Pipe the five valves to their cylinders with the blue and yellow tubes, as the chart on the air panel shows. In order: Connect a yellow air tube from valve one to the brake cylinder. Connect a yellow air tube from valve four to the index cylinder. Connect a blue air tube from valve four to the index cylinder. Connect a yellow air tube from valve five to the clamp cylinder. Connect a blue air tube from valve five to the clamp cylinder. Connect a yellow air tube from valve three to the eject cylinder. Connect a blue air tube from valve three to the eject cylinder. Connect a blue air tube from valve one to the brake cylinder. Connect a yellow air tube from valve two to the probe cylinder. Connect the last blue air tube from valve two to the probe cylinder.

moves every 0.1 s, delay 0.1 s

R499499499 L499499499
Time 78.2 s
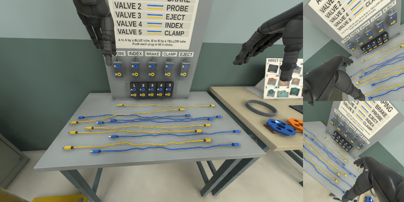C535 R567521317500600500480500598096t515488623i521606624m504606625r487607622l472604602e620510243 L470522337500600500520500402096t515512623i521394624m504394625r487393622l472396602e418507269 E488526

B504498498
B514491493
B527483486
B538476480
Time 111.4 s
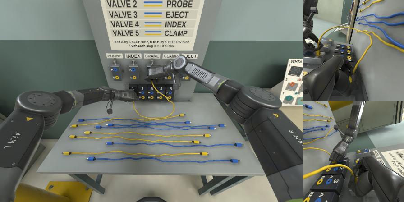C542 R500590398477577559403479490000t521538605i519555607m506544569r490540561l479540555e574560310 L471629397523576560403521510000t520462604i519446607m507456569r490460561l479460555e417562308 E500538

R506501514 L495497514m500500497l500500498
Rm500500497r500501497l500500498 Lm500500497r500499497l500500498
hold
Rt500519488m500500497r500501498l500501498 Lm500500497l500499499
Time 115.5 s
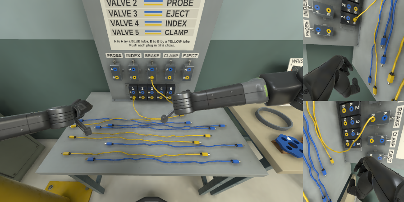C542 R551606353570570513482500598013t517527606i517567608m506544574r490540566l479539559e591538300 L401615349437574523468503405013t517473607i517433608m507456574r490460566l478461559e370551264 E500538

R503540521e482524513 L466511501499480503500
R502541523e487525510 L467513500499480503500
R501538522e487526509 L469515500499481503500
R501531521e488522507 L474520500499481504500
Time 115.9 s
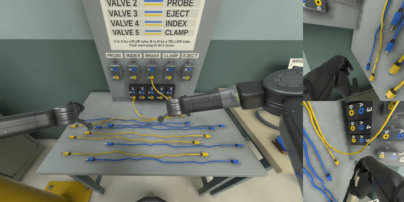C542 R552622362571569510485501599013t517527606i517567608m506544574r490540566l479539559e585547304 L388620349431572504494500400013t517473607i517433608m507456574r490460566l478461559e372553268 E500538

R501525520e488519506 L479523500500482503500
R501519518 L488525500500486503500
R501515515 L496521499500492502500
R501508508 L501512499500497501500
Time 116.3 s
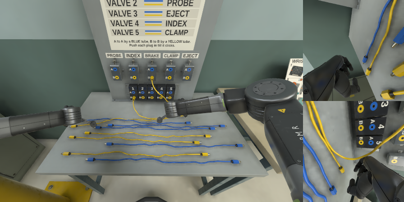C542 R552630369571569510485501599013t517527606i517567608m506544574r490540566l479539559e581554306 L382630349429570490513500401013t517473607i517433608m507456574r490460566l478461559e376556275 E500538

R501502503 L501503499500499500500
hold
hold
hold
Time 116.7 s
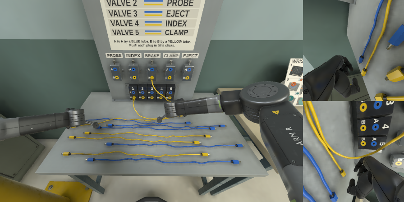C542 R552631370571569511485500599013t517527606i517567608m506544574r490540566l479539559e580555306 L382631349429570490514500401013t517473607i517433608m507456574r490460566l478461559e377557276 E500538

hold
hold
R501500499 L501498500
hold
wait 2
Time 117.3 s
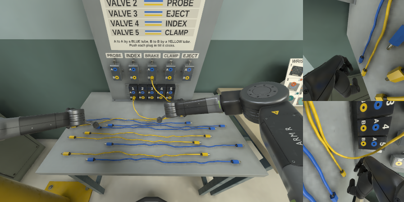C542 R552631370571569511485500599013t517527606i517567608m506544574r490540566l479539559e580555306 L382631349429570490514500401013t517473607i517433608m507456574r490460566l478461559e377557276 E500538

R501501499 L502504498500499500500
R501503499500499500500 L502510496e505502507
R501505499500498500500 L502515496500498500500e505504507
R501505499500497500500 L502514497
R501505499 L502513498500498500500
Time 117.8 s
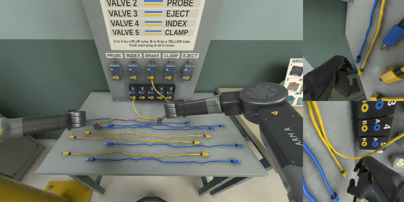C542 R552633370571569512483500599013t517527606i517567608m506544574r490540566l479539559e581556306 L382636348429570488516500401013t517473607i517433608m507456574r490460566l478461559e378558278 E500538

R501504499500498500500 L501511497500497500500
R501504499500498500500 L502506494500493500500
R501506499500498500500 L503503490500489500500
R501512499500497500500 L503501492501491501500
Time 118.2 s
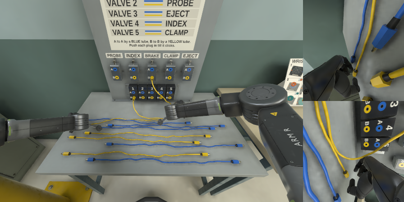C542 R552635370571569514480500598013t517527606i517567608m506544574r490540566l479539559e581557306 L383640346431570482524500403013t517473607i517433608m507456574r490460566l478461559e380561280 E500538

R502517499501497500500 L501503496
R501517499e501517499 L501505499500499500500
R501513499e502517498 L501505499
Re503511498 L501503499
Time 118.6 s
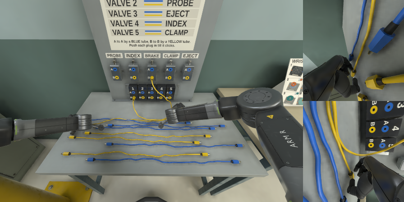C542 R552641370570569516477500597013t517527606i517567608m506544574r490540566l479539559e581562306 L383642345431570480528500404013t517473607i517433608m507456574r490460566l478461559e381562281 E500538

R501502499
Rt500500501
hold
hold
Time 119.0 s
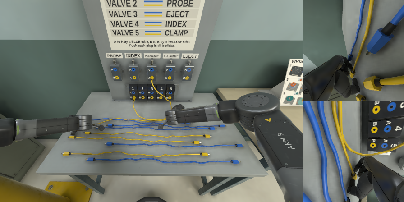C542 R552642371570569517477499597013t517528606i517567607m506544574r490540566l479539559e582564306 L383642345431570480529500404013t517473606i517433608m507456574r490460566l478461559e381562282 E500538

Rt501504500i501495500 Lt501496500i501505500
hold
Rt501504500 Li501505500
Ri501495500 Lt500498500i500505500
Lt500498500i500505500
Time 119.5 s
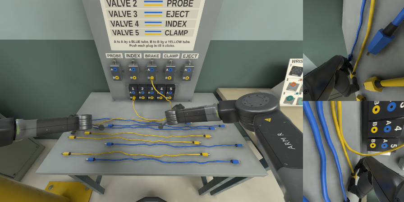C542 R552642371570569517477499597007t517531606i518562607m506544574r490540566l479539559e581564306 L383642346431570480529500404007t517469606i518438608m507456574r490460566l478461559e381562282 E500538

Rt500502500i500495500 Li501505500
Rt501506497i501493497m500500498r500500499l500500499 Lt500501500i500501500
R501502498499500500500t502515492i503485491m500500497r500500497l500500498 Lt501493496i501508495m500500499r500500498l501500499
Rt503522487i504479486m500500497l500500497 Lt502484491i503515490m500500497r500500497l501500497
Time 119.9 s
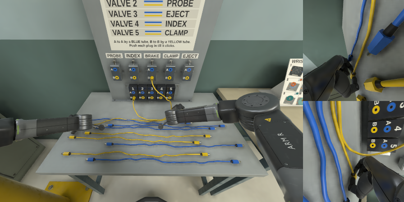C542 R552642371570569517477499597004t517533605i518560607m507544573r490540565l479539558e582564306 L383642346431570480529500404005t517468606i518440607m507456574r490460566l479461559e381562282 E500538

R501501498t503521488m500500497r500500497 Lt503479488i504520487
Ri504480488m500500497r500500497l501501498 Lt503481490i503518489m500500497r500500497l500500497
Rm500500497r500500497l501501498 Lt503481490i502519489m500500497r500500497
Ri504479487m500500497r500500497l500501498 Lm500500497r500500497l500499498
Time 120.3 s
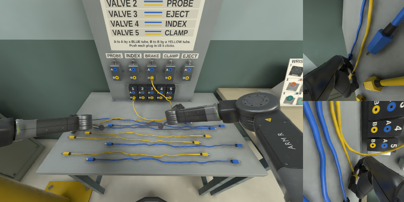C542 R552642371570569517477500597001t518535605i518559607m507544569r490540561l479540555e582564306 L383642345431570480528500404002t518465605i518441607m507456570r490460562l479461555e381562282 E500538

Lt502481489m500500497r500500497l501499498
Rt502520488m500500497r500500497l500500498 Li504520487m500500497l501499498
Lm500500497r500499497l500499498
Rm500500497r500501498l500501498
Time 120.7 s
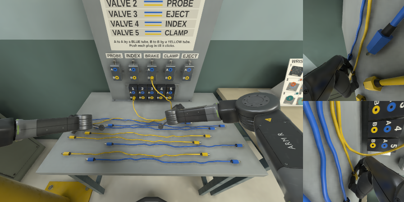C542 R552642371570570517477500597001t518536605i518559608m507544565r491540558l479540553e582564306 L383642346431570480528500404001t518465605i519441607m507456566r491460558l479459553e381562282 E500538

L500499498i504520487m500500497l500499498
R501496498 L500492498m500499498r499499499l500499499
R501490498i505478486m500501499r499501499l500501499 L500483499
R502483495 L501470500500504500500t501483490i504519488m500499499r499499499
